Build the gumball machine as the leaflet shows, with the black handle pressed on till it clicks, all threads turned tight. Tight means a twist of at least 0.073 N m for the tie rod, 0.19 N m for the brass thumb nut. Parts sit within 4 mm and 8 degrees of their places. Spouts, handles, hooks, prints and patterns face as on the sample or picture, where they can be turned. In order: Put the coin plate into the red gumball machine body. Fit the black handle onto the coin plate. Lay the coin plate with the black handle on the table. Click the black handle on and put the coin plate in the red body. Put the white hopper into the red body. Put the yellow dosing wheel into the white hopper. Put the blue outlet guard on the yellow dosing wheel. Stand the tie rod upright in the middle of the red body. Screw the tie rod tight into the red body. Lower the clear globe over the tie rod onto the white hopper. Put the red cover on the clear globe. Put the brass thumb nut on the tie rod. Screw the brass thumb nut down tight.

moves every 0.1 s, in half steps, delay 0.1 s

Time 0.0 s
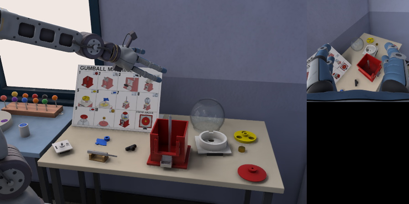C524 R496581511572542554550522416126t518426647i518574647m482574647r482426647e378530422

hold
R494504502498498501500t500504500i500496500m500496500r500504500
R484512504494496502500t500507500i500493500m500493500r500507500
R466524506488490502500t500510500i500490500m500490500r500510500
R447540511480484503500t500510500i500490500m500490500r500510500
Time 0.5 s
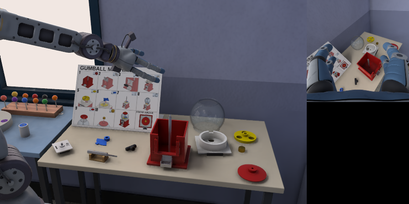C524 R494583511571544555551520417120t518432647i518568647m482568647r482432647e378530421

R429554516474478505500t500509500i500490500m500490500r500510500
R418562520470472505500t500507500i500489500m500489500r500510500
R411566520468468506500t500505500i500491500m500491500r500509500
R410566523468466506500t500505500i500496500m500496500r500504500
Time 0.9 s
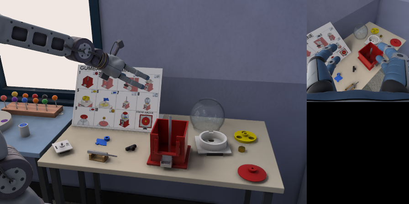C524 R479594515561556556564507424096t518443647i518555647m482555647r482444647e376531418

R410566523468466506500t500501500
R410566523466464506500t500506501i500484500m500484500r500516500
R410566521466462506500t500498500i500499500m500499500r500501500
R410568523467460508500t500501499
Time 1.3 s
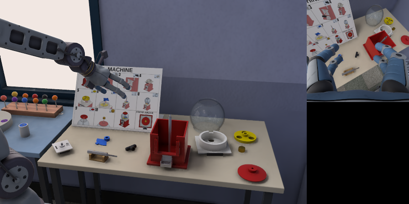C524 R458610519543573553583492445081t518448648i518545647m482545647r482455647e378531415

R410568523467458508500t500501499
R412566522466456506500
R412566522466454506500
R412566522466454506500
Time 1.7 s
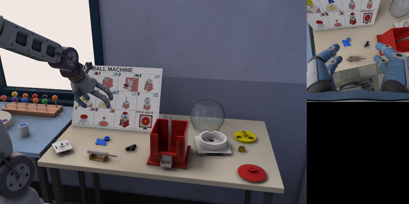C524 R439624523525586544596485475087t518448647i518551647m482551647r482449647e384530419

R411568525464454507500
R411568525464452507500
R411568525464450507500
R412568522464450507500
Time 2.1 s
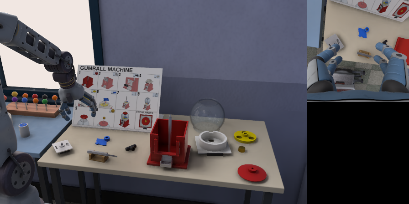C524 R423637527511595529599486507087t518449647i518551647m482551647r482448647e390529429

R415566523464452507500
R419564522466456506500
R432562519474462505500
R447566513481470505500
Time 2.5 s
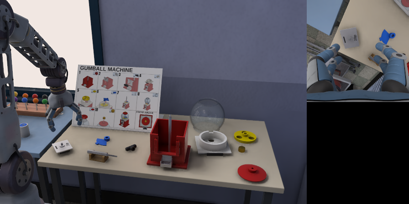C524 R404652531501600505590496544087t518449647i518551647m482551647r482448647e393531453

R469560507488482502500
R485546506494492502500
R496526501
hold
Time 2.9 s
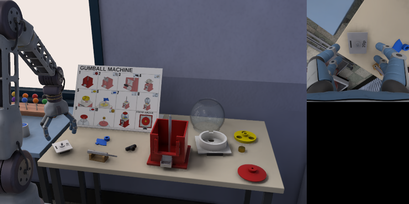C524 R400662532500600500586500551087t518449647i518551647m482551647r482448647e394534464

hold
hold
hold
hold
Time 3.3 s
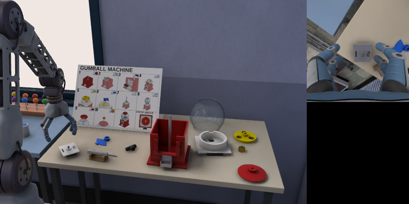C524 R399662532500600500586500551087t518449647i518551647m482551647r482448647e394534464

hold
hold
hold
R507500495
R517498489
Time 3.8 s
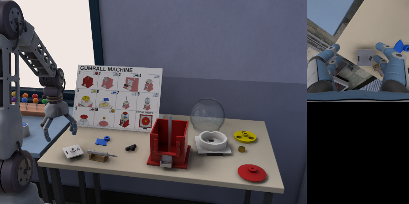C524 R400662532500600500586500551087t518449647i518551647m482551647r482448647e394534464

R531496480
R543494471
R547494465
R547494465
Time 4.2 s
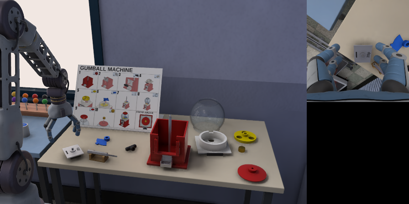C524 R406661527499600500586500551087t518449647i518551647m482551647r482448647e396533459

R535498474499502498500
R522500485
R511500494
hold
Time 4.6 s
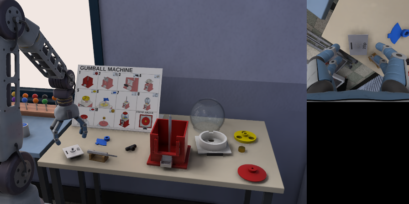C524 R413660523500600500587500550087t518449647i518551647m482551647r482448647e397532457

hold
hold
R499510498t500503500i500498500m500498500r500502500
R501520497t500506500i500496500m500496500r500504500
R502536495t500513500i500485500m500485500r500515500
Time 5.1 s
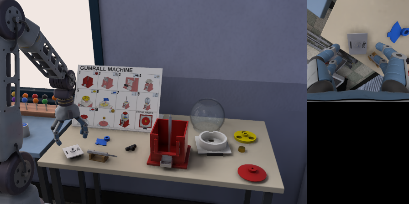C524 R413662522500600500587500550085t518450647i518551647m482551647r482449647e397532458

R502548495t500499500i500499500m500499500r500501500
R502552495t500496500
R501546497
R500536500
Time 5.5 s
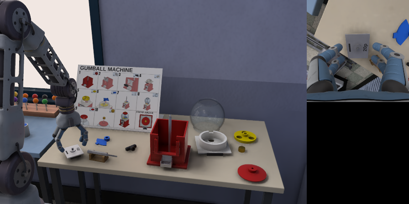C524 R414670522500600500587500550077t518453647i518546647m482546647r482454647e399534464

R500528500
R500514500
hold
R500500500
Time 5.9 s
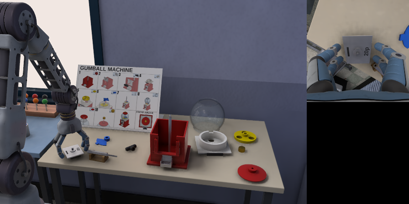C524 R414676522500600500587500550082t518451647i518549647m482549647r482451647e400536469

hold
Rt500503500i500499500m500499500r500501500
R500506500t500506500i500496500m500496500r500504500
R500510500
R501510502501500502500t500503500i500496500m500496500r500504500
R502506499t500502500i500496500m500496500r500504500
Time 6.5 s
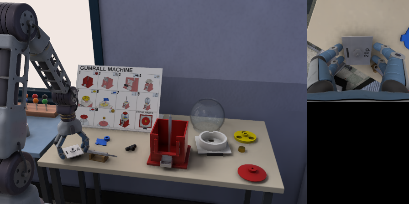C524 R414677522500600500587500550073t518456647i518545647m482545647r482455647e401536470

Rt500504500i500496500m500496500r500504500
Ri500496500m500496500r500504500
Rt500505500i500495500m500495500r500505500
Rt500499500r500505500
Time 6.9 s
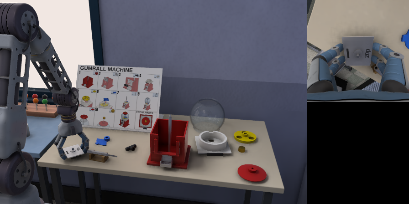C524 R414677522499600500587500550066t518459647i518542647m482541647r482459647e401536470

Rt500501500i500500499m500500499r500500499
Rt500510499i500487498m500487498r500513498
Rt500520497i500474495m500474495r500526495
Rt500526494i500464491m500465491r500536491
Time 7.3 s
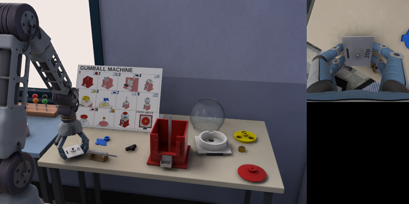C524 R414677522499600500587500550059t518463647i518538646m482536646r482464646e401537470

R501498502i500468491m500470492r500531491
R501486502i500473492m500474493r500526492
R504472499i500477494r500516495
R515452494505506507500
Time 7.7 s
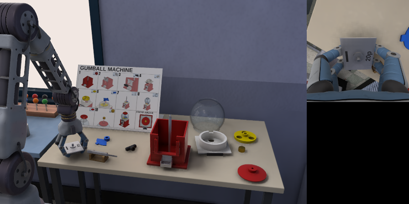C524 R414675522499600500587500550045t518469645i518530645m482529644r482474644e400536468

R531438493511516513500
R549434488517524522500
R563442485518528525500
R574444481522534530500
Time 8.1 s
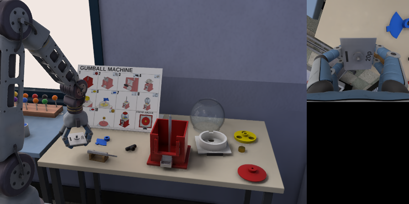C524 R423663520487599511592508537045t518469645i518530645m482529644r482474644e402532455

R580442479525538533500
R583438477526540535500
R588436478526540535500
R589438475528542536500
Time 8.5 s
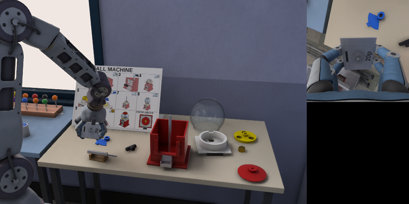C524 R437652516472591531596524517045t518469645i518530645m482529644r482474644e405531448

R586444474528542536500
R586452474528542536500
R584458473529542538500
R584466473527544539500
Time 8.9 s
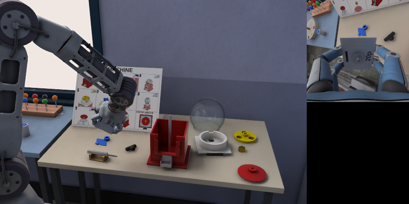C524 R457639511463570561586550495045t518469645i518530645m482529644r482474644e416532443

R581474472527542537500
R579482473528542536500
R576488469529542538500
R576496469529542538500
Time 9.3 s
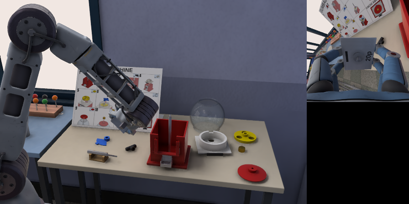C524 R473634506469546583566573484045t518469645i518530645m482529644r482474644e429536440

R575502468527542537500
R574510468527544537500
R571514467528544536500
R572520469529542538500
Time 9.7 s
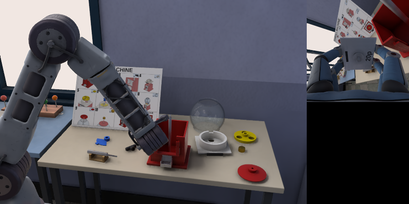C524 R489634500487522597539591484045t518469645i518530645m482529644r482474644e444543435

R571520467528542536500
R568520470526542535500
R563518474525538533500
R554520490521532528500
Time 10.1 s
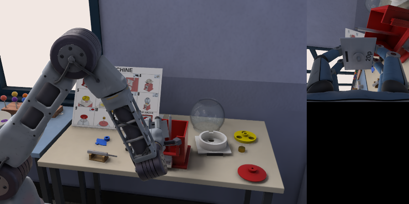C524 R504638494512503599511599496045t518469645i518530645m482529644r482474644e456551432

R544522505516524520500
R527520520509514512500
R514516525
R504508518
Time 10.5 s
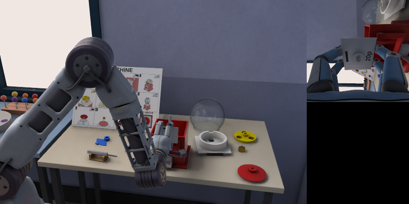C524 R511642497523497597501600503045t518469645i518530645m482529644r482474644e461556434

hold
hold
R500498506497500499500
R500498513496500500500
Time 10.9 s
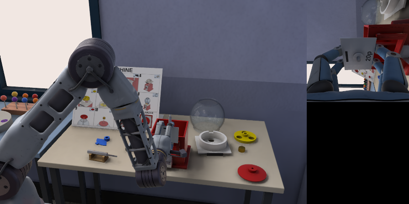C524 R511642498523498597501600502045t518469645i518530645m482529644r482474644e461556435

R501496521491500499500
R502494523489498498500
R501494521490498497500
R499498515493500498500
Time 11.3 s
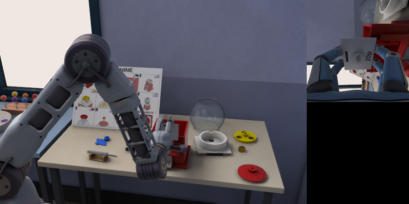C524 R511641502522504597503600496045t518469645i518530645m482529644r482474644e458553437

R501498508t500518495m500479495r500516497
R501498504498500501500
R500500500
hold
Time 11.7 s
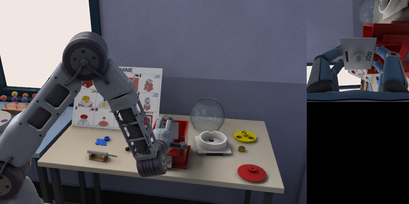C524 R511641503522505597503600494045t518469645i518530645m482529645r482474645e457552438

hold
hold
R502504506502498499500
R503510507503496501500
R501518508
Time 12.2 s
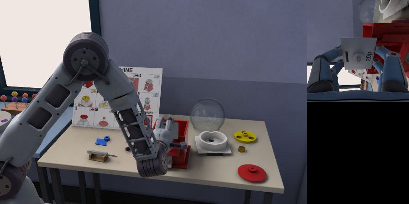C524 R512642504521505598503600495045t518469645i518530645m482529645r482474645e459554438

R499518503
R501518502
R501512502
R501508502
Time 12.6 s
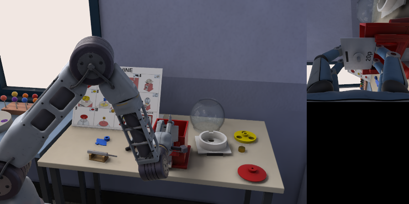C524 R512645504520505598502600495045t518469645i518530645m482529645r482474645e461556439

hold
hold
hold
R500504500
R500510500
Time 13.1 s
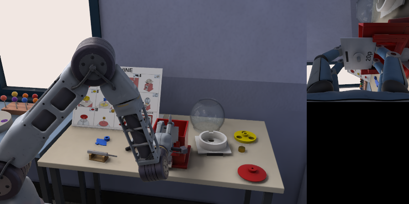C524 R512646504520505598502600495045t518469645i518530645m482529645r482474645e462556439

R499518498501500497500
R499520498
R499518498502502499500
R500514500
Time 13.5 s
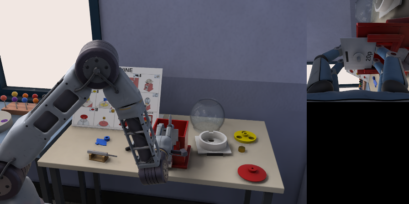C524 R512649504521504598503600495045t518469645i518530645m482529645r482474645e464559439

R500510500502500499500
hold
hold
hold
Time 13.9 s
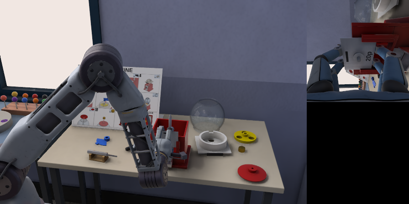C524 R512651504521503598503600497045t518469645i518530645m482529645r482474645e466561439

Rt500509498i500488498m500489498r500508498
Rt500501500i500499500m500499500r500501500
Rt500499500i500500501m500500501r500499500
Ri500499500m500500499
Rt500499500i500499500m500499500r500499500
Ri500499500m500500499r500499500
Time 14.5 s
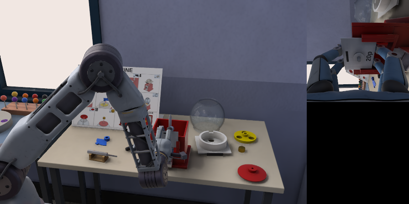C524 R512651504521503598503600497050t518467645i518533646m482532645r482473645e466561439

Rt500496500i500503499m500504500r500494500
Rt500490501i500509500m500510501r500485501
Rt500487501i500513500m500515501r500484501
Rt500492501i500513501m500514501
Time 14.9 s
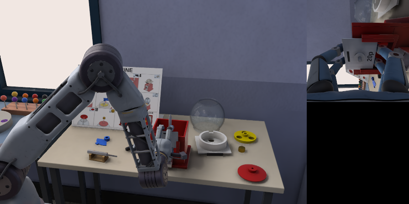C524 R512651504521503598503600497062t518460646i518539646m482538646r482464646e466561439

Rt500498500i500509500m500510500
Rt500501500i500505500
Ri500502500
Ri500500501m500503500
Rm500502500
Ri500498501
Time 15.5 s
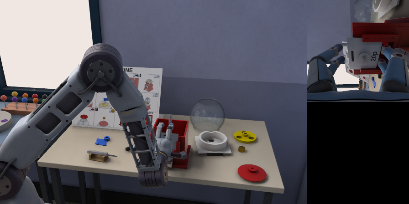C524 R512651504521502598504600497077t518456646i518549647m482547647r482456646e466561439

Ri500497500m500501499
Ri500497500
R499502498i500496500m500501500
R500504496i500496500m500501500
R500506494501500502500m500501500
R499506492i500496500
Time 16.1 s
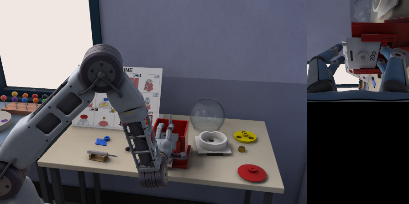C524 R512651504521502598503600497074t518456646i518546647m482544647r482456646e466561439

R498506488501500504500i500497499
R499508485503500503500
R498510484503498503500
R498512484i500501499m500506499
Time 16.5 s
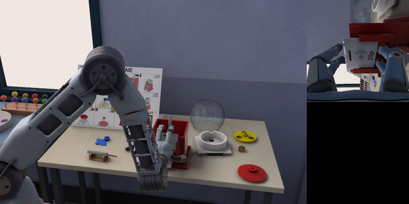C524 R511652502520500598501600500068t518456646i518540647m482540647r482456646e468563438

R497512482501500504500i500504499m500508499
R498514484i500506500m500510499
R497514482i500508500m500512499
R496516482i500511500m500514499
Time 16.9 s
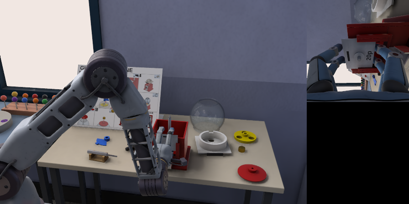C524 R511653500520499598500600501064t518456646i518536647m482537647r482456646e469564437

R496516482i500513499m500516498
R497518482i500515499m500518498
R494516472i500518499m500521498
R491510459i500520499m500523498
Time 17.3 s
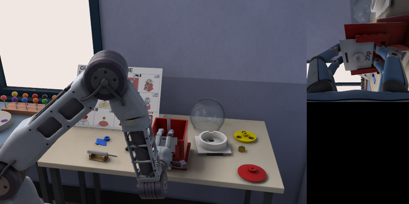C524 R510654496520499598500600501063t518456646i518534647m482535647r482456646e470564434

R489506453i500522499m500525498
R492494460i500509499m500511499
R495492474i500495501m500494501
R498496488i500491501m500488502
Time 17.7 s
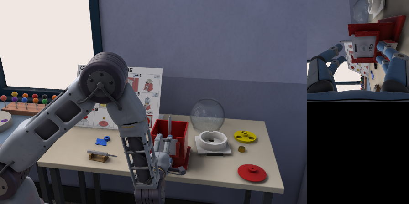C524 R509654489521500598500600500082t518456646i518554646m482557645r482456646e469564429

Rm500489501
Ri500495500
Rm500497500
Rt500504502i500497501m500497501r500501501
Rt500524506i500491505m500489505r500509505
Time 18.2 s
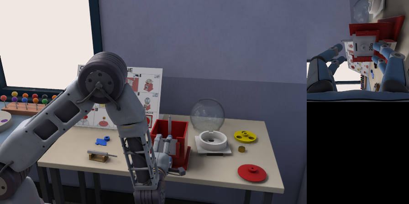C524 R509654488520500598500600500073t518456646i518544647m482545646r482456646e469563428

Rt500548503i500479508m500477509r500521509
Rt500565492i500471507m500471508r500529508
Rt500563479i500475504m500472504r500525504
Rr500516501
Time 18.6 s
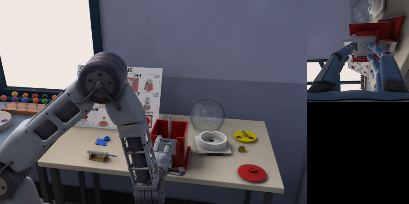C524 R509654488520500598500600500000t518511648i518525655m482524656r482475656e469563428

Rt500525483i500488500r500507500
Rt499511492i500491500m500495499r500503499
Rt497504495i500476491m500491492r500512491
Rt490489502i500473474m500495476r500510476
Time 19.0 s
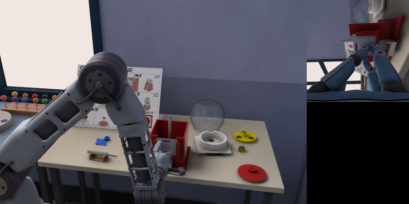C524 R509654488520500598500600500000t518524643i518534658m482509655r482487655e469563428

Rt484479503i500477457m500502459r500503460
Rt486478503i500485460m500505463r500496460
Rt494487501r500495476
Rt496493499i500503488m500500487r500496492
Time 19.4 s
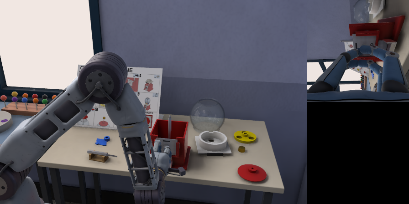C524 R509654488520500598500600500000t504505646i518509622m482507621r482494620e469563428

Rm500503494r500497496
Rt498498500i500501496
Rt500501500i500496502m500495502r500505502
Ri500496502m500495502r500505502
